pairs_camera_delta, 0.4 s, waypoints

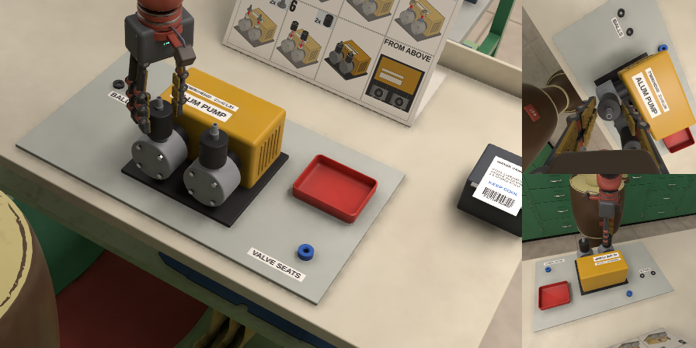R -162 -102 1359, -9 69 72, 83 -34 44, 52. Camera 1880, 9 -69 -72

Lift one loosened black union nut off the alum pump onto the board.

position x=+0 y=+0 z=+0 rotation rx=-0.4 ry=-0.3 rz=-0.3 grip=-19
